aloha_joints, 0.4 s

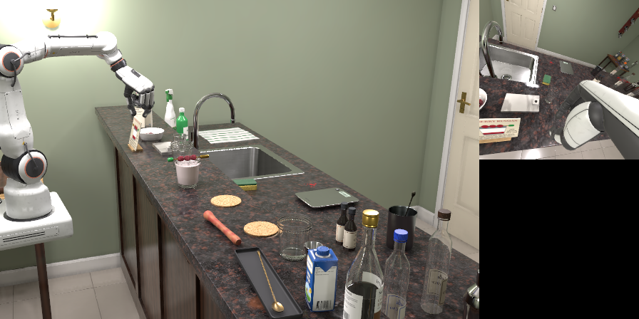R joints -25 -12 104 -46 78 45, 521 153 195, -2 18 -98, 83 -55 -12, 10, tips 22 44 176, 22 89 178, 9 62 106, -14 57 94, -31 56 84. Torso joints 569. Base. Camera -122 -1878 647, 45 84 -29, 88 -47 1
[-0.439, -0.205, 1.822, -0.807, 1.369, 0.792, 0.07, 0.022, 0.044, 0.176, 0.022, 0.089, 0.178, 0.009, 0.062, 0.106, -0.014, 0.057, 0.094, -0.031, 0.056, 0.084, 0.569, 0.000, 0.000, 0.000]

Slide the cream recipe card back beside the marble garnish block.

[-0.487, -0.009, 1.637, -0.618, 1.297, 0.551, 0.07, 0.022, 0.044, 0.177, 0.023, 0.089, 0.178, 0.008, 0.062, 0.106, -0.014, 0.058, 0.094, -0.030, 0.056, 0.085, 0.569, 0.000, 0.000, 0.000]
